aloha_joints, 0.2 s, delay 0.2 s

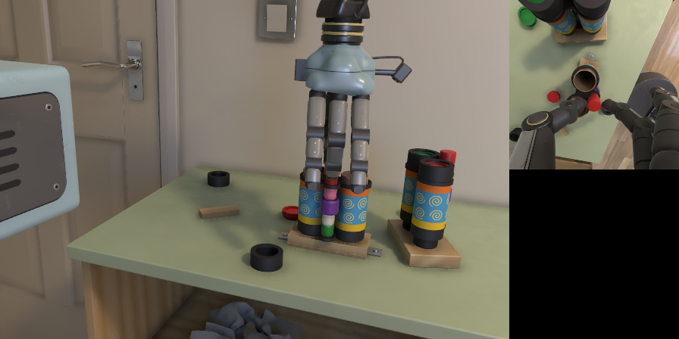R joints -17 46 -36 108 40 40 118, 684 -113 936, -1 -1 -100, -94 -34 1, 31, tips 0 -27 175, 30 102 173, 0 26 178, -30 102 173. Torso joints 582. Camera -14 -318 1144, 86 42 -30, 44 -90 3
[-0.297, 0.798, -0.625, 1.881, 0.692, 0.700, 2.058, 0.20, 0.000, -0.027, 0.175, 0.030, 0.102, 0.173, 0.000, 0.026, 0.178, -0.030, 0.102, 0.173, 0.582]

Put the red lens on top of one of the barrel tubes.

[-0.308, 0.779, -0.640, 1.881, 0.676, 0.718, 2.066, 0.25, 0.000, -0.033, 0.176, 0.030, 0.124, 0.158, 0.000, 0.031, 0.178, -0.030, 0.123, 0.158, 0.582]
